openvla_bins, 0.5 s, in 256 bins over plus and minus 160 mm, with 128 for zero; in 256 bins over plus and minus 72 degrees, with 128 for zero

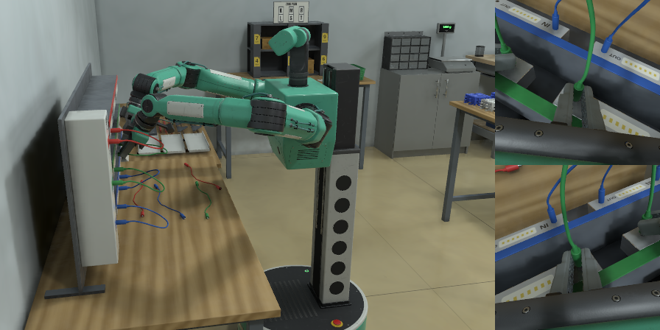R -424 -81 1795, -34 94 -10, 20 -3 -98, 12. L -399 -42 1688, -58 67 46, 18 66 -73, 12. Base. Camera 822, 0 -94 -33

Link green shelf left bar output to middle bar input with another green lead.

123 129 128 128 128 128 1 123 131 127 128 128 127 1 128 128 128
